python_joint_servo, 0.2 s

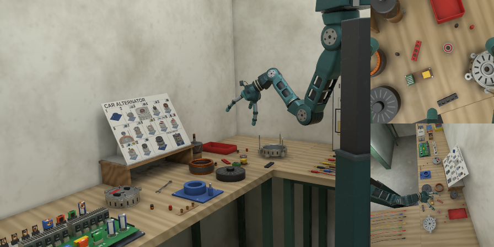R joints -17 19 115 36 -82 122, 543 212 262, 48 18 -86, -14 -95 -27, 148, tips 0 -84 153, 73 42 153, -73 42 153. Torso joints 810. Base. Camera -1170 877 552, 96 -20 -18, -22 -97 -6
arm.servo_j([-0.294, 0.336, 2.005, 0.629, -1.438, 2.127])
arm.gripper.move(0.148)
arm.move_thumb(0.000, -0.084, 0.153)
arm.move_index(0.073, 0.042, 0.153)
arm.move_middle(-0.073, 0.042, 0.153)
torso.move(0.810)
base.move(0.000, 0.000, 0.000)

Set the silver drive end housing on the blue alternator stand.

arm.servo_j([-0.211, 0.360, 1.892, 0.573, -1.403, 2.220])
